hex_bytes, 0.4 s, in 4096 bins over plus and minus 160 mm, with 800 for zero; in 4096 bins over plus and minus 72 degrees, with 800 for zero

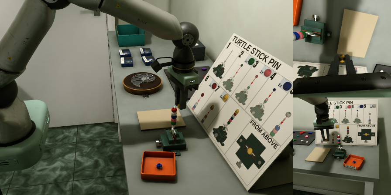R 107 473 775, 0 100 1, -41 -1 91, 16. Camera 1436, 0 50 86, 100 0 0

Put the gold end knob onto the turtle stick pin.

88E77A6038098033C5E29
